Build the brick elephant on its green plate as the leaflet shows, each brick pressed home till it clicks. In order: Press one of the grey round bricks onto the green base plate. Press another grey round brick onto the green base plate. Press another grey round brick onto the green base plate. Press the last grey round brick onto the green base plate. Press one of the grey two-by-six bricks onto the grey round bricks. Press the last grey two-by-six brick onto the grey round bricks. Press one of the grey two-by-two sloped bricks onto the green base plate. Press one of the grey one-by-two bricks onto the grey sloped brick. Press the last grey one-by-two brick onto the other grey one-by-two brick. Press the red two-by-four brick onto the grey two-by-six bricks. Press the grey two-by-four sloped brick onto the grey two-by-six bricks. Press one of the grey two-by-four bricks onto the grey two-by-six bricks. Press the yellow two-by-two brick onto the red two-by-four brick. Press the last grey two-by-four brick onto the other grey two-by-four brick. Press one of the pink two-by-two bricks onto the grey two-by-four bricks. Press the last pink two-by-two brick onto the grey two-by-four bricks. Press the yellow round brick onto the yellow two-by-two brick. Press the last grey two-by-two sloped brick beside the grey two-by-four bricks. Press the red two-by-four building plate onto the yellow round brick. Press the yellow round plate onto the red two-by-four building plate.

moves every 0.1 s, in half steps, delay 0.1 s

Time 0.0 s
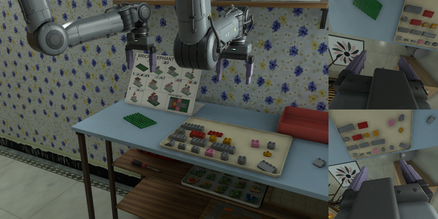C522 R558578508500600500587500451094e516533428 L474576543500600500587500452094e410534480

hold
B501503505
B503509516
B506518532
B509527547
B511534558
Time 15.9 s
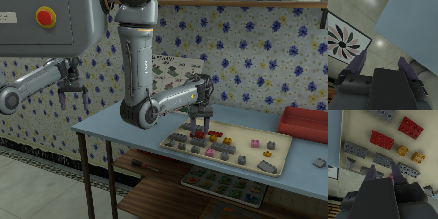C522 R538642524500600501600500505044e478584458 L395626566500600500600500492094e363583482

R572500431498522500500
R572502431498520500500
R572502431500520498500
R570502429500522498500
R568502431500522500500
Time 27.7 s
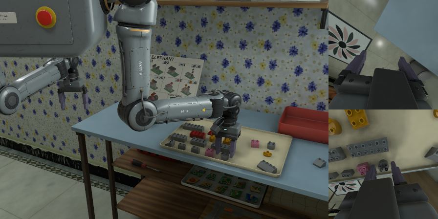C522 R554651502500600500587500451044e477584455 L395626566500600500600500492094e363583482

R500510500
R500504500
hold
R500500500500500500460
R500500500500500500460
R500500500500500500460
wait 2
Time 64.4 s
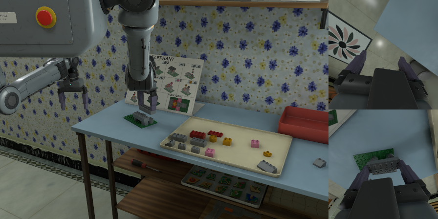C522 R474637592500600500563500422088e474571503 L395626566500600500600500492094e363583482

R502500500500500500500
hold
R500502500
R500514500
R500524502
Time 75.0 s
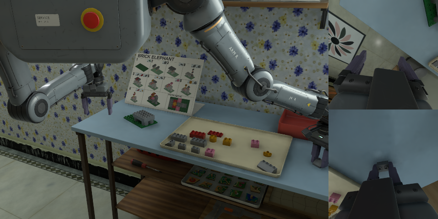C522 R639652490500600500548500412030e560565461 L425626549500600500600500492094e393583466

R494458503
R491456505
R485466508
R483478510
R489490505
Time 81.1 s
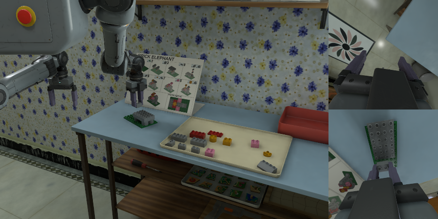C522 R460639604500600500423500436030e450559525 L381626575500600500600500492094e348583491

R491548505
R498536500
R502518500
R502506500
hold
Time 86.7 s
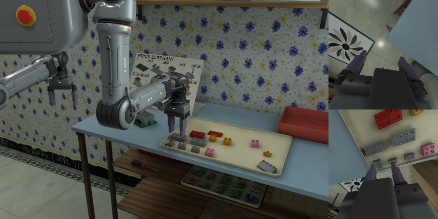C522 R511641525499600500585501447044e458583453 L381626574500600500600500492094e348583491

R514526482500486498500
R505518493
R502506500500498500500
R500500500
hold
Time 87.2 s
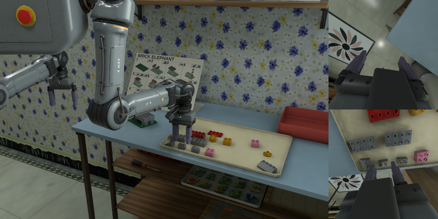C522 R514645521500600500590500457044e456583453 L381626575500600500600500492094e348583491

hold
hold
R500510502
R500524502
R500528500
R500524500
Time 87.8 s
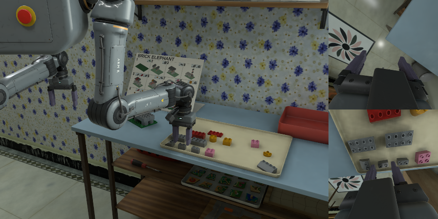C522 R514649522500600500590500457044e455583455 L381626575500600500600500492094e348583491

R500518498
R500512500
hold
hold
R500500500500502500460
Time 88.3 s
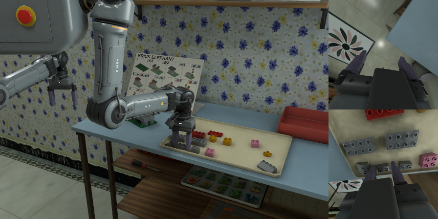C522 R514652522500600500590500457044e454583456 L381626575500600500600500492094e348583491

R500500500500502500460
R500500500500500500460
hold
hold
hold
hold
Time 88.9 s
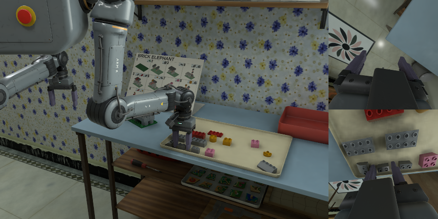C522 R514652522500600500590500456031e454583456 L381626575500600500600500492094e348583491

R500500500500500500468
hold
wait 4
R498480502500498500500
R493462509500496500500
R483456524500490500500
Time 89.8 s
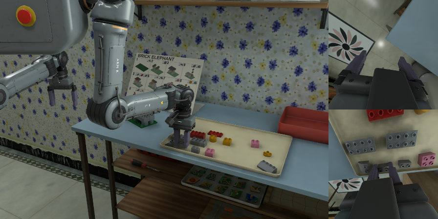C522 R513647523500600500591500458030e456583454 L381626574500600500600500492094e348583491

R471458544500484500500
R458466564500476500500
R449478577500470500500
R446486583500468500500
R446490581500466502500
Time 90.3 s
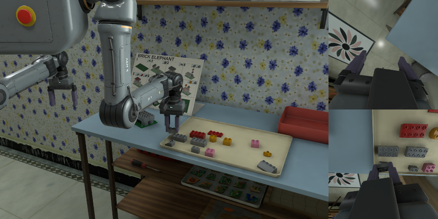C522 R500640542501600500599499483030e465584458 L381626575500600500600500492094e348583491

R446490581500466502500
R444490582500468500500
R444490584500468500500
R446490583500468502500
R444490582500466502500
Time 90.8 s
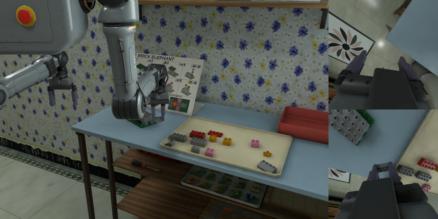C522 R485637565500600499599500515030e469584475 L381626575500600500600500492094e348583491

R444490582502466500500
R446490581502468500500
R446490581500468502500
R444490584500468502500
R444492582502468500500
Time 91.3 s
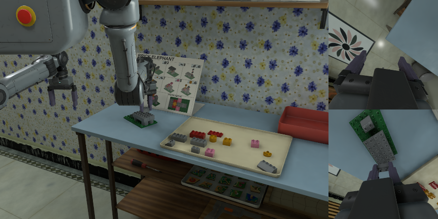C522 R470635588500600500589500545030e466579496 L381626575500600500600500492094e348583491

R447500577502470500500
R454510570500472500500
R464522553500478500500
R476534535502486500500
R488538516502492502500
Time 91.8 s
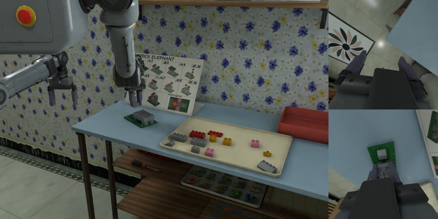C522 R460639603501600500578500562030e463570513 L381625575500600500600500492094e348583491

R497532504
R500518500500500500500
R500506500
hold
hold
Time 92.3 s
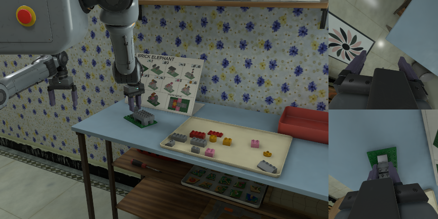C522 R459644603500600500578500563030e463569515 L381626575500600500600500492094e348583491

R500504500
R500510500
R500510500
R500508500
R500508500
R500506500
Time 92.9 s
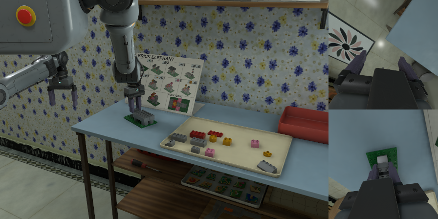C522 R460646603500600500578500563030e463568516 L381626575500600500600500492094e348583491

R500508498
R500510496
R500512496
R499512494
hold
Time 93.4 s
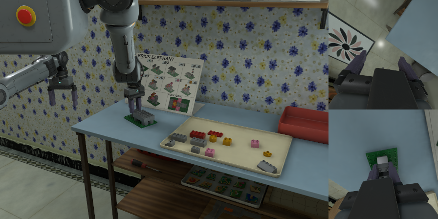C522 R460647603500600500578500563030e463568516 L381626575500600500600500492094e348583491

hold
hold
R500506498
R500502500500500500510
hold
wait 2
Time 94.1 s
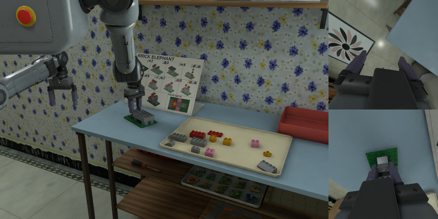C522 R460647603500600500578500563040e463568516 L381626575500600500600500492094e348583491

hold
hold
R500480500
R502458498500500500488
R507448493
R514450482
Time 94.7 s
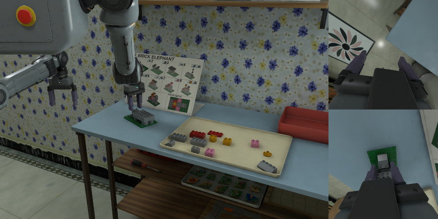C522 R461638602500600500578500563040e463570513 L381626575500600500600500492094e348583491

R528460462500496500500
R543476442498494500500
R556494429498494500500
R561504422500492500500
R563508420500492500500
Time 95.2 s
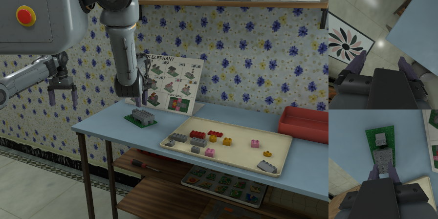C522 R474634585500600500574500568028e467579496 L381626575500600500600500492094e348583491

R563510420498492500500
R561510420500492500500
R561510420500492500500
R561510420498492500500
R561510420498492498500
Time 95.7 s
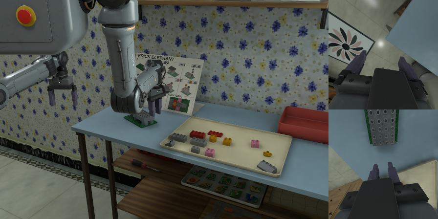C522 R489636564499600500569500573028e466584477 L381626574500600500600500492094e348583491

R563510420500492498500
R563510420500492500500
R561510420500492500500
R561510422500492500500
R561510422500492500500
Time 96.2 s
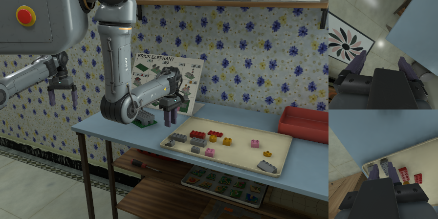C522 R506639542500600500563500578028e461584464 L381626575500600500600500492094e348583491

R561510420500492500500
R561510420500492498500
R559510422498492498500
R552512433498492500500
R544514446500494500500
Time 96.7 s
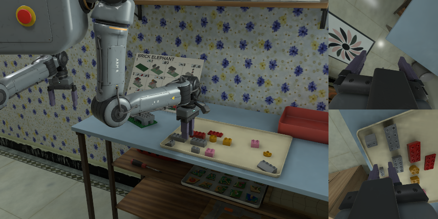C522 R522642521500600500557500583028e456584462 L381626574500600500600500492094e348583491

R532516462
R519516473500498500500
R509510489
R502504498
hold
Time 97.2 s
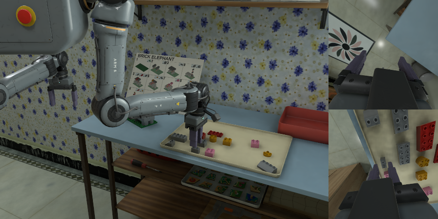C522 R527645515500600500555500584028e456584462 L381626575500600500600500492094e348583491

hold
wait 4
R498500502
hold
R500500500
hold
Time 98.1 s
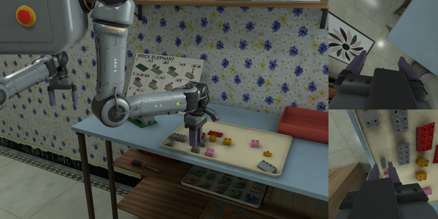C522 R527645515500600500555500584028e456584461 L381626575500600500600500492094e348583491

R500506500
R500518500
R502526500
R502528498
R500522500
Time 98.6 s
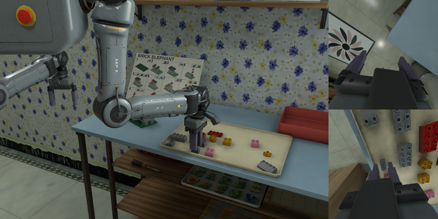C522 R527651515500600500555500584028e458584460 L381626575500600500600500492094e348583491

R500514500
R500506500
R500502500
hold
R500500500500500500472
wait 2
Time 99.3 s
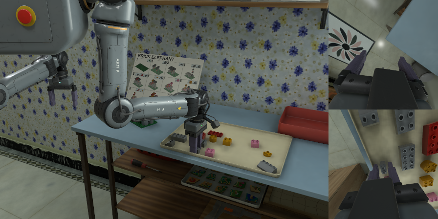C522 R527652515500600500555500584028e459584459 L381626575500600500600500492094e348583491

hold
hold
hold
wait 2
R499480504
R493460511500506500500
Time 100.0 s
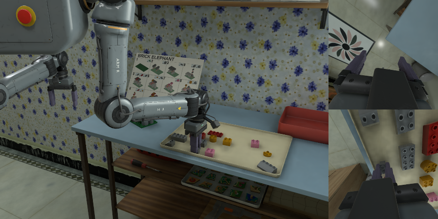C522 R527652515500600500555500584014e458584460 L381626575500600500600500492094e348583491

R477456529500518500500
R462460549498530500500
R450468565498540500500
R441478576500546500500
R438488582500550500500
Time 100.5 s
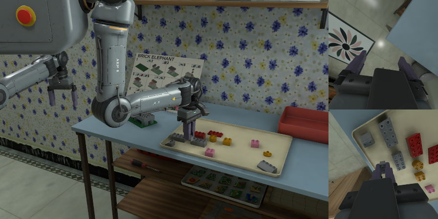C522 R516641529500600500578500563014e458584460 L381626575500600500600500492094e348583491

R436492585500550500500
R436492585502550500500
R436492583502552500500
R436490583500552502500
R438490582500550502500
